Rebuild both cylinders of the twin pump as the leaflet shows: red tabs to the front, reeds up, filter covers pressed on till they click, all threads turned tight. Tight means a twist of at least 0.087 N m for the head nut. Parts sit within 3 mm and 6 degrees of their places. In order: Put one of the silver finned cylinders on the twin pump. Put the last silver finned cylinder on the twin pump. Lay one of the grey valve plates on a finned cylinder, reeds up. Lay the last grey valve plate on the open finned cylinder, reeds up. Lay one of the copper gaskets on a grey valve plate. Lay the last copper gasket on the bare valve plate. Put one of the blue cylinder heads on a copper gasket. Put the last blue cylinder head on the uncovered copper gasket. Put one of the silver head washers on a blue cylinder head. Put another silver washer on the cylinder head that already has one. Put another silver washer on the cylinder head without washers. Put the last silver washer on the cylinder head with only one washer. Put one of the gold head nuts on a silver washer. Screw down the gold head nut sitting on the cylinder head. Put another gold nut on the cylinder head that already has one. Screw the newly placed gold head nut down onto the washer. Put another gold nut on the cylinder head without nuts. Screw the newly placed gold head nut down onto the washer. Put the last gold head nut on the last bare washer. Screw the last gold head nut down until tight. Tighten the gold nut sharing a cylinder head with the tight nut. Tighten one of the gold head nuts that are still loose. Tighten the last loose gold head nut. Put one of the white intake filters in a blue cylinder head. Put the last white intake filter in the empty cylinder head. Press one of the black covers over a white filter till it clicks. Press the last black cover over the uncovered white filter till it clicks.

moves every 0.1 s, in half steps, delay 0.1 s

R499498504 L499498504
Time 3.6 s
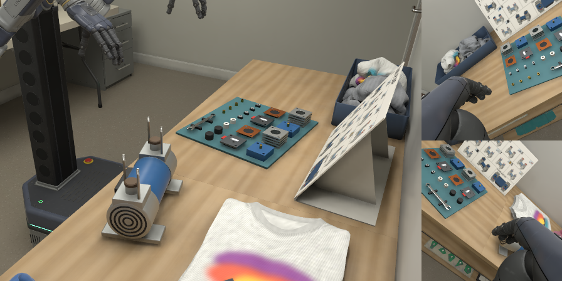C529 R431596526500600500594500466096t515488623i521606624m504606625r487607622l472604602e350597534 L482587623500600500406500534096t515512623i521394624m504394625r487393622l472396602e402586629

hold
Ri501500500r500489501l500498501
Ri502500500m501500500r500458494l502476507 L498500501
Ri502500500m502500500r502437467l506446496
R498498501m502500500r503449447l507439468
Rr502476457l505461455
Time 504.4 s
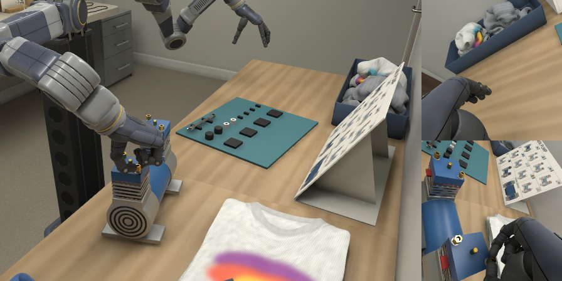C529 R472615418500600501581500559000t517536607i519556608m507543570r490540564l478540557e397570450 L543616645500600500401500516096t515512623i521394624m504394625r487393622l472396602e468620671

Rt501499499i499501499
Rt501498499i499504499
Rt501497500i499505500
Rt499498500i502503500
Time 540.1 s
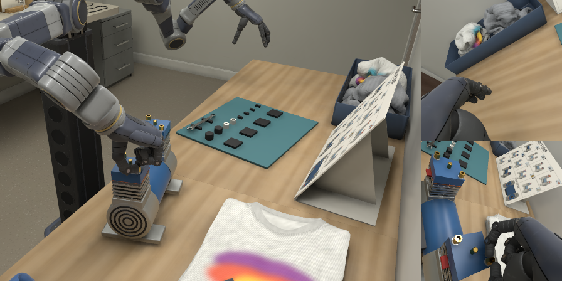C529 R471615418500600500581500559000t510538607i525554608m507545569r490541563l478541556e397570450 L543616645500600500401500516096t515512623i521394624m504394625r487393622l472396602e468620671

Ri497496497
Rt506505497i497496497
Rt506505497i497496497
Ri497495497
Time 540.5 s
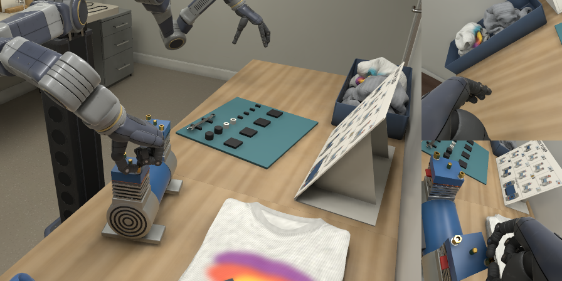C529 R472615418500600500581500559000t514536607i523555609m507545569r490541563l478541556e397570450 L543616645500600500401500516096t515512623i521394624m504394625r487393622l472396602e468620671

Rt505505497i497495497
hold
Rt502499499i498500499
Rt502499499i499503499
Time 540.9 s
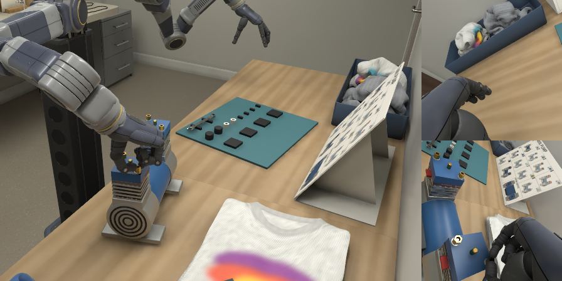C529 R472615418500600500581500559000t517535606i518556609m507545569r490541563l478541556e397570450 L543616645500600500401500516096t515512623i521394624m504394625r487393622l472396602e468620671

Rt502497499i500505499
Rt500498500i501504500
Rt495499500i504502500
Rt491501500i507499500
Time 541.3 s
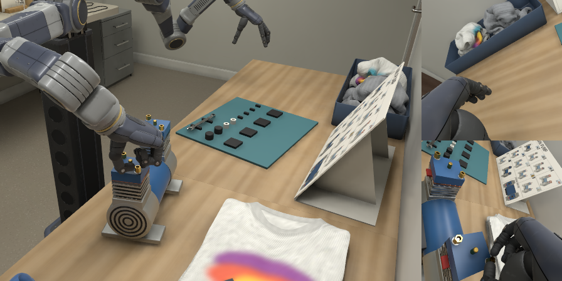C529 R471616418500600500581500559005t519533605i519561608m507545569r490541563l478541556e396570450 L543616645500600500401500516096t515512623i521394624m504394625r487393622l472396602e468620671

Rt490502500i508496500
hold
Rt499504500i500494499
Rt504507499i496493498
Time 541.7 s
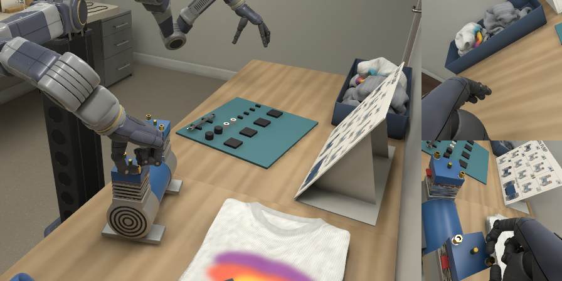C529 R471615418500600500581500559001t508535605i528557608m507545569r490541563l478541556e397570450 L543616645500600500401500516096t515512623i521394624m504394625r487393622l472396602e468620671

Rt506508499i495492498
Rt505505499i497495499
Rt506504498
Ri497496497
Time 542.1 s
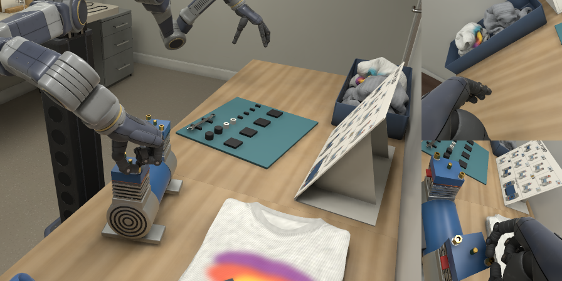C529 R472615418500600500581500559000t511537607i524554609m507545569r490541563l478541556e397570450 L543616645500600500401500516096t515512623i521394624m504394625r487393622l472396602e468620671

Rt506505497
Rt506505497i497496497
Ri497495497
Rt505505497
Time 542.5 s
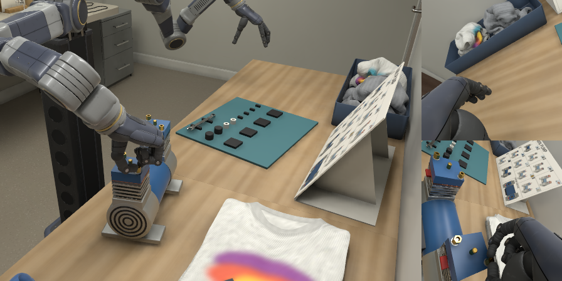C529 R472615418500600500581500559000t514536606i522556609m507545569r490541563l478541556e397570450 L543616645500600500401500516096t515512623i521394624m504394625r487393622l472396602e468620671

Rt505505497
hold
Rt502504498i500496497
Rt502500499i500501499
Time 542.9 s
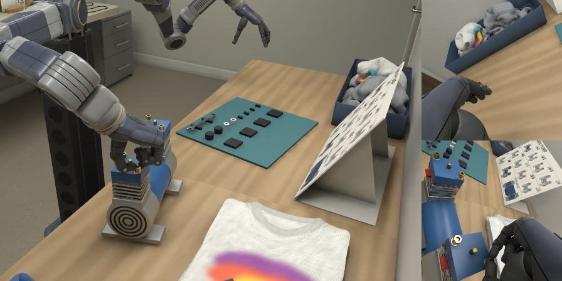C529 R472615418500600500581500559000t517535606i519556609m507545569r490541563l478541556e397570450 L543616645500600500401500516096t515512623i521394624m504394625r487393622l472396602e468620671

Rt501498499i499505499
Rt501497500
hold
Ri501501500
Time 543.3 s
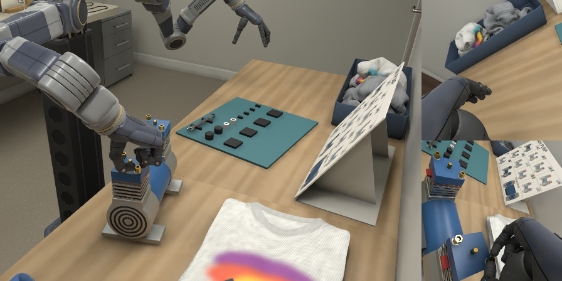C529 R471616418500600501581500559004t519533605i518560608m507545569r490541563l478541556e396570450 L543616645500600500401500516096t515512623i521394624m504394625r487393622l472396602e468620671

hold
Ri499500500
Ri499501500m500500502r500500501
Rt499499501i499502500m499499505r500500502l500500502
Rm499499504
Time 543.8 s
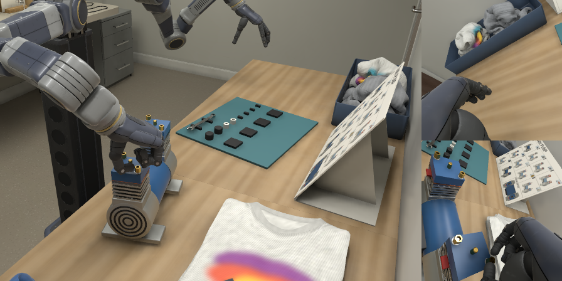C529 R471615418500600500581500559006t518533606i518562608m507544572r490541563l478541557e397570450 L543616645500600500401500516096t515512623i521394624m504394625r487393622l472396602e468620671

Rt499505500i501495500r500500503l501498503
Ri501495500m500500501
Ri501495500
Rt500497500i500495500
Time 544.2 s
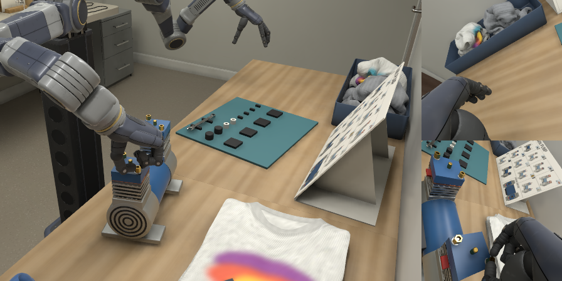C529 R471615418500600500581500559000t517536606i519558608m506543574r490541566l479539560e396570450 L543616645500600500401500516096t515512623i521394624m504394625r487393622l472396602e468620671

Rt500497499i500499499
Rt500500499i500497498m500500499r500500499l500500499
Rt501504498i501496497m500500497r500500497l500500497
Rl501500497
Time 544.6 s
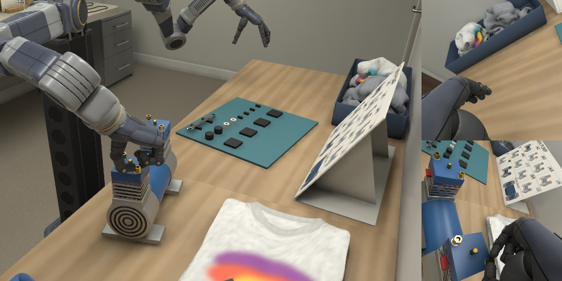C529 R472615418500600500581500559000t517535606i519556607m506543573r490541565l479539559e397570450 L543616645500600500401500516096t515512623i521394624m504394625r487393622l472396602e468620671

Rt501504498i501495498m500500497r500500497
Rm500500497r500500497l501501497
Rt500505499m500500497
Rt500505498m500500497r500500497l500500498
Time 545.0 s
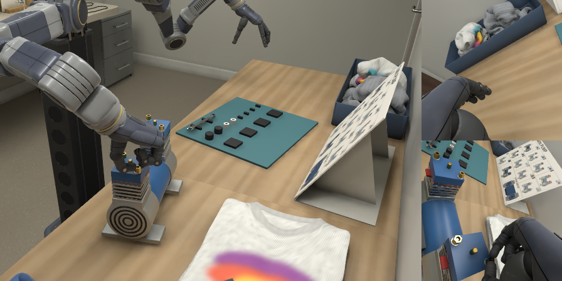C529 R472615418500600500581500559000t518535606i519556608m506544569r490540561l479540555e397570450 L543616645500600500401500516096t515512623i521394624m504394625r487393622l472396602e468620671

Rm500500497r500500497l500500498
Rm500500497l500500498
Rm500500497r500501497l500501498
hold
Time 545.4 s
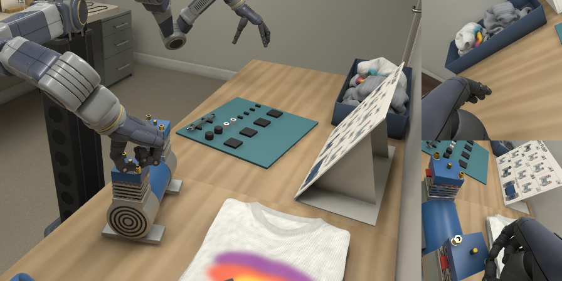C529 R472615418500600500581500559000t518535606i519556608m506544565r490541558l479540552e397570450 L543616645500600500401500516096t515512623i521394624m504394625r487393622l472396602e468620671

Rm500501498l500501499
hold
Ri501494497r499501499l500501499
hold
hold
Rm500501499r500501499
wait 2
Rt501504498i501497498m500499501r500499501l500500501
Rt500499500i500503500m500499503r500499502
Rt500497500i501505500r500499503l500499502
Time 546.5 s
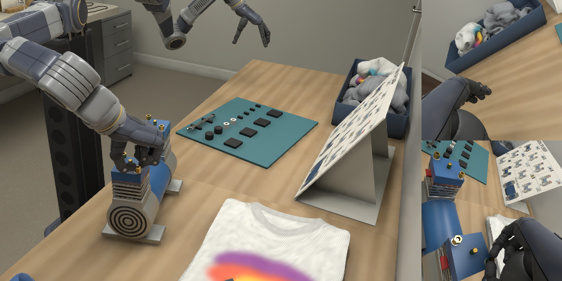C529 R471615418500600500581500559000t518535606i519557608m506545564r490542557l478542551e397570450 L543616645500600500401500516096t515512623i521394624m504394625r487393622l472396602e468620671

Rt497498500i503504500m500500503l501499502
Rt493499500i506501500m500500502r500500502l501499502
Rt491501500i508497500m500500502r500500502
Rt493502500i506496500m500500502l500500501
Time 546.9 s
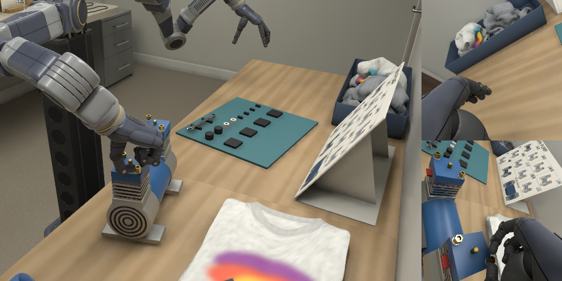C529 R471616418500600500581500559003t511534606i525560608m506544567r490541560l479540554e396570450 L543616645500600500401500516096t515512623i521394624m504394625r487393622l472396602e468620671

Rt498504500i502495500l500500501
Rt503506499i497493498r500500501
Rt506508498i495492497m500500501
Rt506505498l501500501
